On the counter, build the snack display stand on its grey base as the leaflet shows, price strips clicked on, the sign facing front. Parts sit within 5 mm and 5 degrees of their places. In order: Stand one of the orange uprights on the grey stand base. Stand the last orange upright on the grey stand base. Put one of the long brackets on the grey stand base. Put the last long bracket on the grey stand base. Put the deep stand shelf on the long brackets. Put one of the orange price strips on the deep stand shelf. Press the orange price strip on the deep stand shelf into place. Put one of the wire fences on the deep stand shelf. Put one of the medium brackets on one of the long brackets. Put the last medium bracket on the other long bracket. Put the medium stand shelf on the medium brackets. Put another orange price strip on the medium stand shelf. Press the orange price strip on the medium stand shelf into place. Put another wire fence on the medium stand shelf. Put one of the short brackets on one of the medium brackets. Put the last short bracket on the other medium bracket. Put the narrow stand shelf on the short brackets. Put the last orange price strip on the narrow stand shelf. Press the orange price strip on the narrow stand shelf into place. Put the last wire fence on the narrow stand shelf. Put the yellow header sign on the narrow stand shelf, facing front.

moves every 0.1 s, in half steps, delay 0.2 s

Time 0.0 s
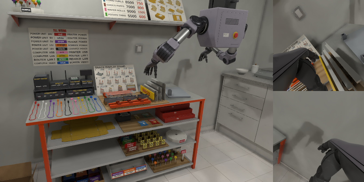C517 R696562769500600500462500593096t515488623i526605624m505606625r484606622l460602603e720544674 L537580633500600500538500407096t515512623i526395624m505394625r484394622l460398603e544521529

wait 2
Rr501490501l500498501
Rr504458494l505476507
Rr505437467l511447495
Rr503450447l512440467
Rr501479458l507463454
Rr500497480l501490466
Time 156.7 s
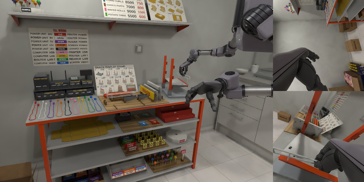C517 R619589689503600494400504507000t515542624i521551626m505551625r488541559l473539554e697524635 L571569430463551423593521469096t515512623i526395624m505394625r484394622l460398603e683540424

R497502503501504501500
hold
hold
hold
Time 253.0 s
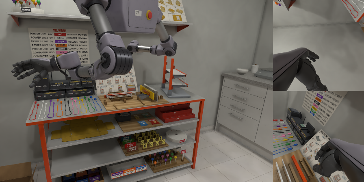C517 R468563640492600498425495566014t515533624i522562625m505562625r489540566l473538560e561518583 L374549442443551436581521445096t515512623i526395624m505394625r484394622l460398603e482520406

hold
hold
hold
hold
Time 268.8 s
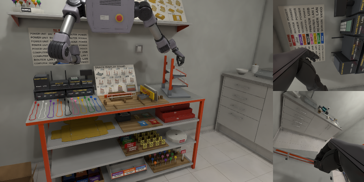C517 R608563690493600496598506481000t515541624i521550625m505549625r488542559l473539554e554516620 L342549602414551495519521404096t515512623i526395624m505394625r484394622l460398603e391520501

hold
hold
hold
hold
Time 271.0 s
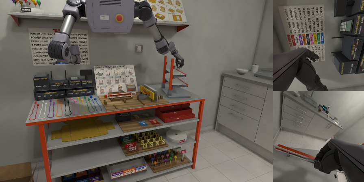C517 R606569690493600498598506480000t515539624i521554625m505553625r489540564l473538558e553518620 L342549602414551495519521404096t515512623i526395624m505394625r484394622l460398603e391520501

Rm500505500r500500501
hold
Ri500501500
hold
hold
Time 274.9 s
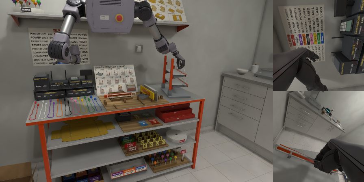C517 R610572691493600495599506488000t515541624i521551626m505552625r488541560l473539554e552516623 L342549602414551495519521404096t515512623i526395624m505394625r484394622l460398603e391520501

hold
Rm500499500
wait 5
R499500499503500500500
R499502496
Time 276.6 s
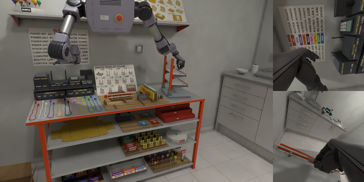C517 R609572690493600500599507488000t514541624i521550626m505551624r488542559l473539554e554519618 L342549602414551495519521404096t515512623i526395624m505394625r484394622l460398603e391520501

hold
Rt501503499i500497499m500501500r500499501
Rt501498499i500503500m500505500r500499503l500499502
Rt501492500i501509501m500510501r500499505l500499504
R499500499t501491500i501512500m500510501r500499505l500499504
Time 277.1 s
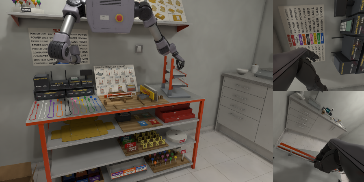C517 R608573690493600500599507488000t514541624i521551626m505552624r488541561l473539555e554519617 L342549602414551495519521404096t515512623i526395624m505394625r484394622l460398603e391520501

Ri501513499m500507501
hold
Ri500503499
hold
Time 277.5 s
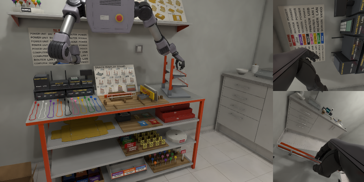C517 R608573690493600500599507488015t515532624i522562625m505562625r489540566l473537559e554519617 L342549602414551495519521404096t515512623i526395624m505394625r484394622l460398603e391520501

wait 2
R501482501
R501464501500498500500
R497458503501492499500
R490466504501486499500
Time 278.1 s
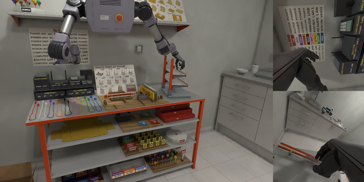C517 R608572690493600500599507488017t515531624i522563625m505563626r489540566l473537559e554519617 L342549602414551495519521404096t515512623i526395624m505394625r484394622l460398603e391520501

R482476504503476497500
R472482506503468497500
R462490501501464496500
R455494500501464496500
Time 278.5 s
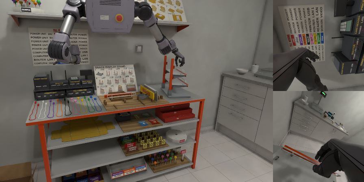C517 R606564691495600501600505499017t515531624i522563625m505563626r489540566l473537559e557520612 L342549602414551495519521404096t515512623i526395624m505394625r484394622l460398603e391520501

R449498497501464499500
R445502496501464499500
R439506493501462499500
R436512487500462500500t500501500i500499500m500498500
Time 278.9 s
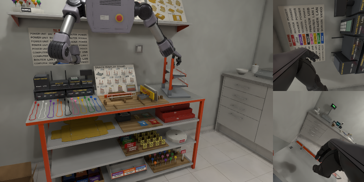C517 R597563691497600501597503524017t515531624i522563625m505563626r489540566l473537559e559523604 L342549602414551495519521404096t515512623i526395624m505394625r484394622l460398603e391520501

R432514483500462500500t500502500i500499500m500498499
R431516479499464501500t500506499i500498500m500497499r500501498l500500498
R428522473499462501500t499500500i500501500m500499500r500501500l500500501
R427526469499462501500t500503500i500499500m500498500r500500499l500501500
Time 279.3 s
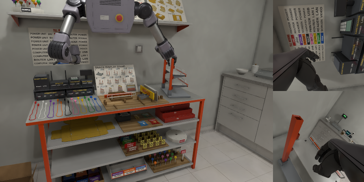C517 R584564688499600500587501550015t515532624i522562625m505561625r489540566l473537559e558527594 L342549602414551495519521404096t515512623i526395624m505394625r484394622l460398603e391520501

R425526465499464504500t500498500m500501500r500499501l500500501
R422528462499464504500t500499500m500501500
R425532456499464504500r500500501
R424536452499464504500
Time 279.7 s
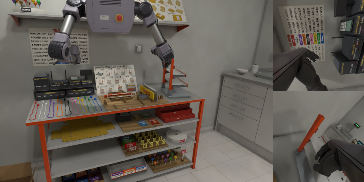C517 R569569682498600499570502571011t515535624i522561625m505560625r489540565l473538559e555531583 L342549602414551495519521404096t515512623i526395624m505394625r484394622l460398603e391520501

R425538445499462507500
R424542440499462507500
R427544438499462507500
R428546436499464507500
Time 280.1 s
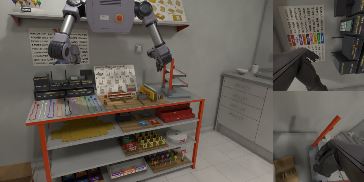C517 R553576671496600497549505587013t515533624i522561625m505561625r489540566l473537559e550535570 L342549602414551495519521404096t515512623i526395624m505394625r484394622l460398603e391520501

R434548433497464506500
R441550432499464504500
R442552431501464504500
R444556426501464504500
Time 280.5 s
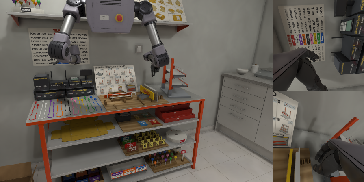C517 R538586658494600494524507597013t515533624i522561625m505561625r489540566l473537559e542536555 L342549602414551495519521404096t515512623i526395624m505394625r484394622l460398603e391520501

R448558425501464504500
R453558428503464503500
R461558426506462500500
R466556429507464499500
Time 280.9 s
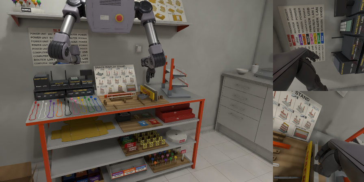C517 R527597643493600493498507600013t515533624i522561625m505561625r489540566l473537559e534534542 L342549602414551495519521404096t515512623i526395624m505394625r484394622l460398603e391520501

R475550438506470497500
R482542448506474497500
R489532463506480497500
R496524473506486497500
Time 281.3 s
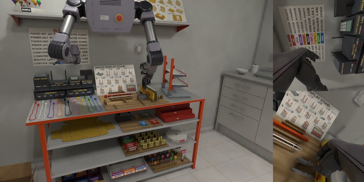C517 R520609628496600496473503596013t515533624i522561625m505561625r489540566l473537559e529531532 L342549602414551495519521404096t515512623i526395624m505394625r484394622l460398603e391520501

R497514486503492500500
hold
R501500501500500500500
hold
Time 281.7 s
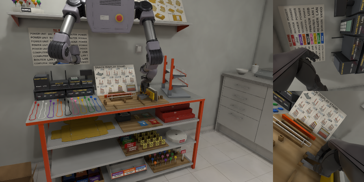C517 R518614622498600499463500593013t515533624i522561625m505561625r489540566l473537559e528529529 L342549602414551495519521404096t515512623i526395624m505394625r484394622l460398603e391520501

hold
R501512499504500501500
R501524496508500503500
R503532494508500503500
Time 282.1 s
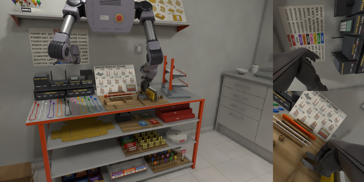C517 R518614622498600500462500593013t515533624i522561625m505561625r489540566l473537559e528529529 L342549602414551495519521404096t515512623i526395624m505394625r484394622l460398603e391520501

R503534497
R501532501
R500528500
R499518499
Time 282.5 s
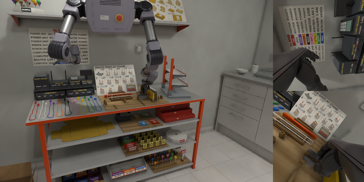C517 R519620622497600504462495593013t515533624i522561625m505561625r489540566l473537559e529530530 L342549602414551495519521404096t515512623i526395624m505394625r484394622l460398603e391520501

R500506500
hold
Ri500499500m500499500
Rt500504500i500496500m500496500
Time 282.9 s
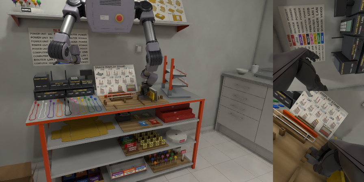C517 R519624622497600504462495593013t515533624i522561625m505561625r489540566l473537559e528531532 L342549602414551495519521404096t515512623i526395624m505394625r484394622l460398603e391520501

hold
Ri500496500m500495500
Rt500503500i500496500m500495500
Rt500503500i500496500m500495500
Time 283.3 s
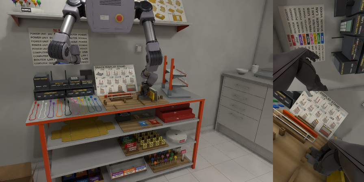C517 R519624622497600504462495593006t515536624i521557625m505557625r489540566l473537559e528531532 L342549602414551495519521404096t515512623i526395624m505394625r484394622l460398603e391520501

Rt500503500i500495500m500495500
Rt501507498i500496499m500497498
Rt503524489i499488494m500489493r500500497l500500498
Rt506539477i498481489m500482488
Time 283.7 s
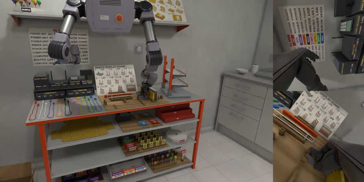C517 R519624622497600504462495593001t515537625i521554626m505553626r489540566l473537559e528531532 L342549602414551495519521404096t515512623i526395624m505394625r484394622l460398603e391520501

R499500501t506541474i498479488m500480487r500500497l500500497
Ri498478489r500500497
Rm500479487r500500497l500500498
R500500503r500500497l500500498
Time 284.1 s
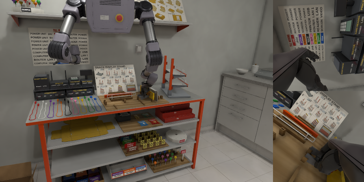C517 R519624622497600504462495593000t515541623i521553625m505553625r489540563l473537557e528531532 L342549602414551495519521404096t515512623i526395624m505394625r484394622l460398603e391520501

Ri498477488r500500497l500500498
hold
Rt508539475i498478488r500501497l500501498
hold
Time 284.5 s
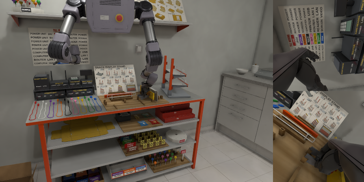C517 R519624622497600504462495592000t514541623i521553625m505553625r489540559l473537554e528531532 L342549602414551495519521404096t515512623i526395624m505394625r484394622l460398603e391520501

hold
R499484501m500479486r500501499l500501498
R499468501
R501458501
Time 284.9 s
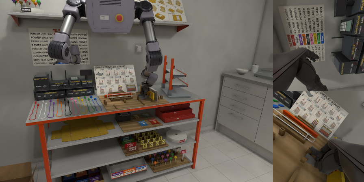C517 R519624622497600504462495592000t515541623i521553625m505553625r488541557l473538553e528531532 L342549602414551495519521404096t515512623i526395624m505394625r484394622l460398603e391520501

R503458503
R504456504
R510456510
R523450523500500503500
